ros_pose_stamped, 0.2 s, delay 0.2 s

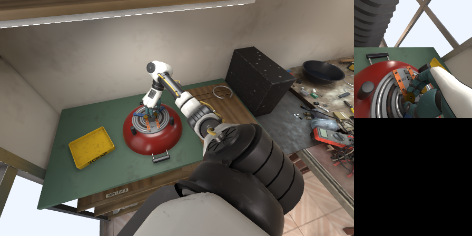R 449 -385 142, 1 1 -100, -3 100 1, 16, tips 16 31 124, 24 63 125, 6 61 125, -10 43 56, -22 42 51. Base. Head -51 51. Camera 41 -65 732, 40 -49 -78, -78 -63 0
pose: {position: {x: 0.4490, y: -0.3846, z: 0.1420}, orientation: {x: -0.015, y: 1.000, z: 0.004, w: 0.003}}
gripper: {position: 0.0163}
thumb: {thumb_x: 0.0156, thumb_y: 0.0306, thumb_z: 0.1237}
index: {index_x: 0.0243, index_y: 0.0625, index_z: 0.1249}
middle: {middle_x: 0.0059, middle_y: 0.0614, middle_z: 0.1247}
ring: {ring_x: -0.0101, ring_y: 0.0430, ring_z: 0.0559}
little: {little_x: -0.0221, little_y: 0.0423, little_z: 0.0508}
base: {forward: 0.0000, left: 0.0000, turn_left: 0.000}
head: {pan: -0.890, tilt: 0.888}

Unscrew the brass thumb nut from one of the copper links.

pose: {position: {x: 0.4486, y: -0.3842, z: 0.1436}, orientation: {x: 0.009, y: 1.000, z: -0.001, w: 0.001}}
gripper: {position: 0.0018}
thumb: {thumb_x: 0.0154, thumb_y: 0.0393, thumb_z: 0.1213}
index: {index_x: 0.0227, index_y: 0.0581, index_z: 0.1233}
middle: {middle_x: 0.0059, middle_y: 0.0582, middle_z: 0.1232}
ring: {ring_x: -0.0102, ring_y: 0.0433, ring_z: 0.0558}
little: {little_x: -0.0218, little_y: 0.0423, little_z: 0.0507}
base: {forward: 0.0000, left: 0.0001, turn_left: 0.000}
